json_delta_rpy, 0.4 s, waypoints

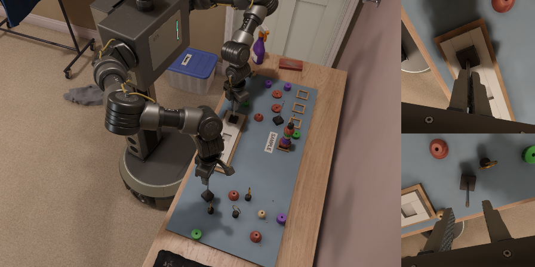R 544 -364 180, -1 0 -100, 8 -100 0, 40. L 458 9 136, 1 2 -100, 91 -42 1, 4. Camera 825 -878 1236, -31 51 -81, 86 52 0

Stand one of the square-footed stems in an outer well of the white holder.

{"right": {"position": {"x": 1.5, "y": 0.8, "z": -31.8}, "grip": 0.16}, "left": {"position": {"x": 1.3, "y": 0.8, "z": -1.3}, "rotation": {"roll": -0.5, "pitch": 0.5, "yaw": 0.0}, "grip": 0.00}}
